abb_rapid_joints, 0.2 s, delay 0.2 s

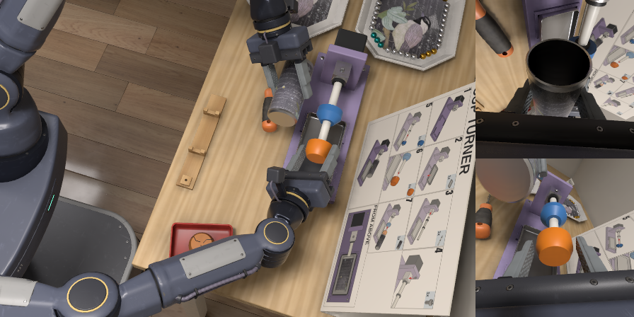R joints -11 95 49 30 11 39 54, 663 285 952, 17 96 -23, 83 -1 55, 59. L joints 27 33 -4 77 34 57 28, 583 372 997, 47 -51 -72, 83 -3 56, 56. Torso joints 520. Camera 630 -197 1948, -10 39 -92, 96 29 2
T_ROB_R: MoveAbsJ [-11.4,94.9,48.5,29.9,11.4,38.6,53.8], vmax, fine, tool0;
T_ROB_R: g_MoveTo 59.1;
T_ROB_L: MoveAbsJ [27.3,32.9,-3.5,76.5,33.9,56.7,28.1], vmax, fine, tool0;
T_ROB_L: g_MoveTo 56.4;
Set_torso [519.7];

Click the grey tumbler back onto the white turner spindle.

T_ROB_R: MoveAbsJ [-10.3,93.2,47.7,32.7,11.0,37.5,54.6], vmax, fine, tool0;
T_ROB_R: g_MoveTo 68.2;
T_ROB_L: g_MoveTo 46.7;
